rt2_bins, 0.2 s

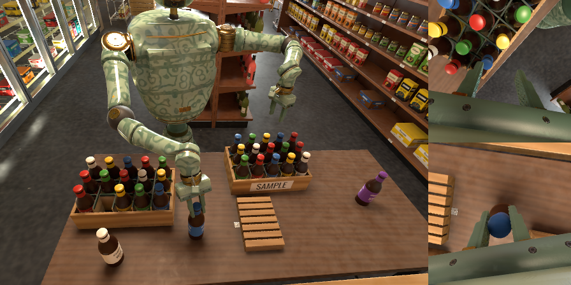R 640 -133 178, 40 1 -92, 3 -100 0, 30. L 403 341 311, 0 0 -100, -100 -10 0, 52. Base. Camera 1049 -310 898, -66 35 -66, 42 90 6

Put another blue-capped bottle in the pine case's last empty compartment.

0 128 128 159 128 127 140 255 128 128 128 128 128 128 136 128 128 128
